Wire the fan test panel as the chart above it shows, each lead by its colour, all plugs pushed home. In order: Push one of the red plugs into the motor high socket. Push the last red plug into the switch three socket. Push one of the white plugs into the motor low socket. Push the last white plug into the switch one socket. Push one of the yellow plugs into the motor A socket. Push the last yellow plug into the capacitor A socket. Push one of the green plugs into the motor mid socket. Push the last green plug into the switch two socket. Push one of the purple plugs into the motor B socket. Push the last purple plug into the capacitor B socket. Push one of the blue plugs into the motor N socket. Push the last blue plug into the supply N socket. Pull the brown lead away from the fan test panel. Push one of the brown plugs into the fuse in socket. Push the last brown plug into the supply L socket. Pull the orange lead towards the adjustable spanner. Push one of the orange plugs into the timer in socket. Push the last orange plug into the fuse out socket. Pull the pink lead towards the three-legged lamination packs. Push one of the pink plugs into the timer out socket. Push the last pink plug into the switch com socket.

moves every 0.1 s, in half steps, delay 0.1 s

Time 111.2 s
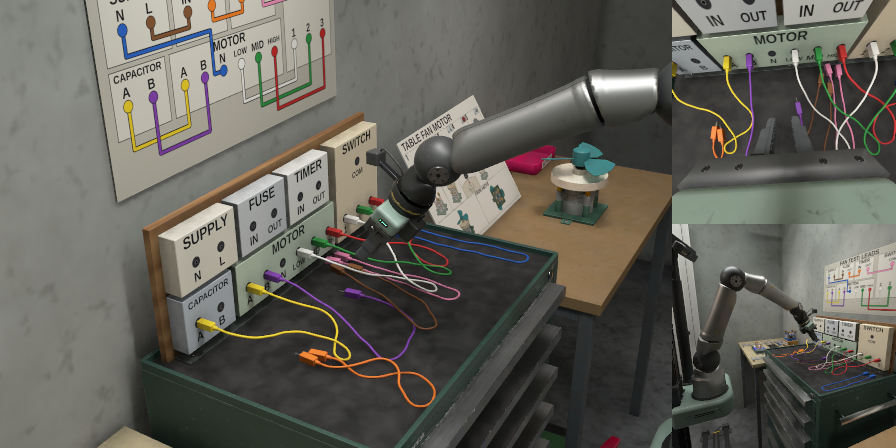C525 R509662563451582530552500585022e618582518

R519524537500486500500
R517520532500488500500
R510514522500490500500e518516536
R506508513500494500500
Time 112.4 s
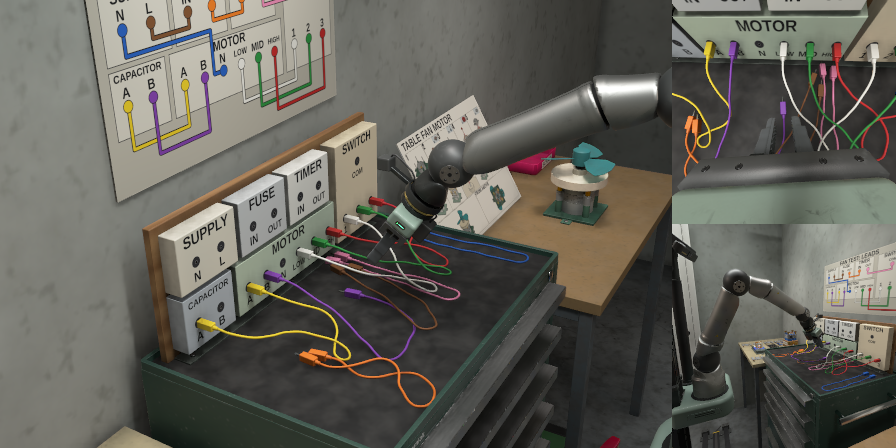C525 R513669571448582524542500591022e622586529

R471558518
R472558521
R475550518
R482540513
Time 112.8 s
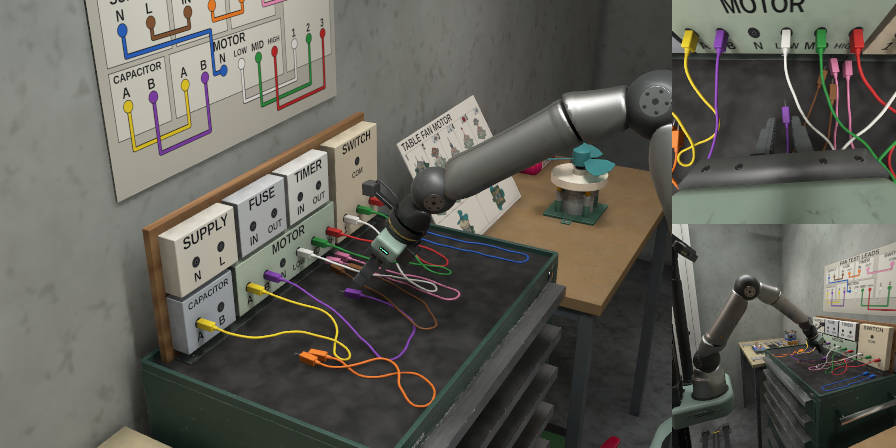C525 R506682573448582524543500590022e613591534

R486532508
R493516503
R499506503
hold
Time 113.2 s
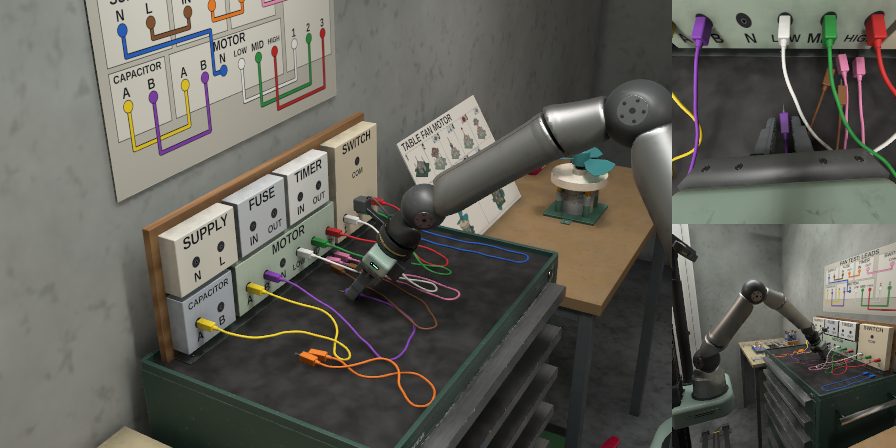C525 R503688575448582524543500590022e608595536

hold
R500500500500500500478
hold
hold
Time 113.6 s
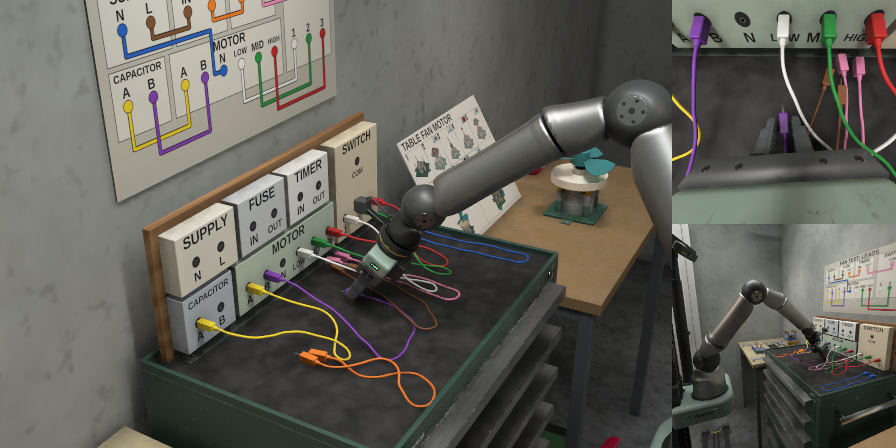C525 R503689576448582524543500590017e607595536

hold
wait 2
R508486494
R521470488
R533454485
